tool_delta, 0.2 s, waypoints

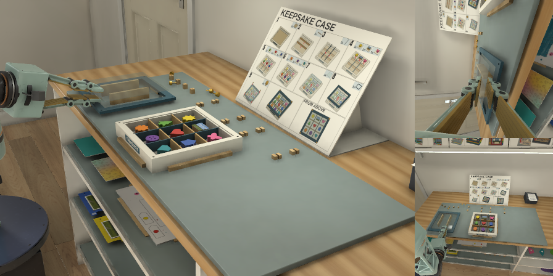R -321 488 1332, 68 29 67, -26 95 -15, 15. Base. Camera 546, 0 43 91, 100 0 0

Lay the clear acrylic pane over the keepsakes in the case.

R501499499519500495500 B500500500
